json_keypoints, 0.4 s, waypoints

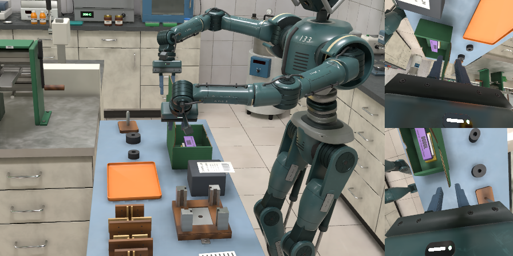R 535 -226 1048, 6 33 -94, 98 -19 0, 30. L 605 137 1050, -13 -64 -76, 98 -20 0, 30. Base. Camera 1056 1581 1656, -31 -88 -37, -95 31 4
{"right": {"points": [527.3, -265.8, 1160.5, 510.2, -221.5, 1047.5, 559.3, -230.9, 1047.5]}, "left": {"points": [620.3, 213.7, 1140.6, 629.4, 131.8, 1049.8, 580.2, 141.8, 1049.7]}, "base": [0.0, 0.0, 0.000]}

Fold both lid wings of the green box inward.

{"right": {"points": [529.1, -247.6, 1120.1, 511.8, -203.5, 1007.0, 561.0, -212.4, 1007.1]}, "left": {"points": [615.1, 185.9, 1102.8, 623.8, 104.3, 1011.8, 575.5, 114.1, 1011.8]}, "base": [0.1, 0.3, 0.000]}
